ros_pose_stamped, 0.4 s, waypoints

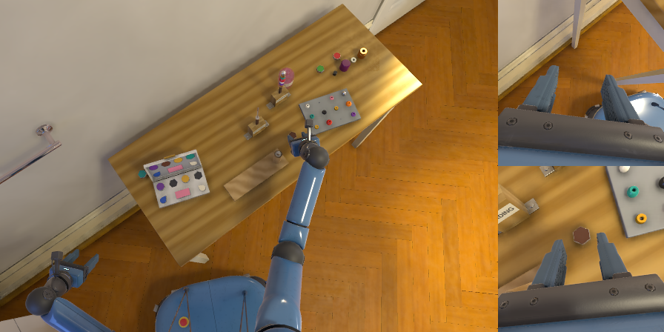R 676 -472 845, 62 2 -79, 4 -100 0, 43. L 407 332 842, 52 -24 -82, -42 -91 0, 60. Base. Camera 254 -191 2089, 27 -6 -96, -21 -98 1
right_pose: {position: {x: 0.6765, y: -0.4715, z: 0.8450}, orientation: {x: -0.945, y: -0.020, z: -0.326, w: 0.006}}
right_gripper: {position: 0.0433}
left_pose: {position: {x: 0.4072, y: 0.3315, z: 0.8420}, orientation: {x: 0.932, y: -0.203, z: 0.294, w: 0.064}}
left_gripper: {position: 0.0597}
base: {forward: 0.0000, left: 0.0000, turn_left: 0.000}

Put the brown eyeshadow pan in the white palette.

right_pose: {position: {x: 0.7090, y: -0.4694, z: 0.8046}, orientation: {x: -0.945, y: -0.016, z: -0.326, w: 0.004}}
left_pose: {position: {x: 0.4071, y: 0.3316, z: 0.8422}, orientation: {x: 0.932, y: -0.203, z: 0.294, w: 0.064}}
base: {forward: 0.0001, left: 0.0000, turn_left: 0.000}
